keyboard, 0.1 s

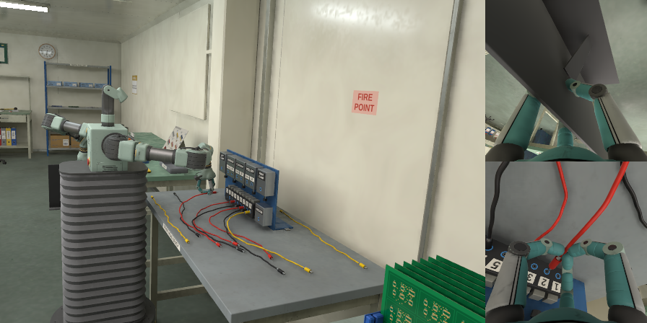R -153 569 2093, 12 99 6, -48 0 88, 5, tips 0 -12 132, 10 7 131, -6 6 131. L -1014 599 2602, -12 97 23, 42 25 -87, 0, tips 0 7 146, 5 -6 146, -4 -6 145. Base. Camera 650, 1 18 98, 100 -6 0

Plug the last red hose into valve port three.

R> d11 f8 w3 e1 x5 L> z57
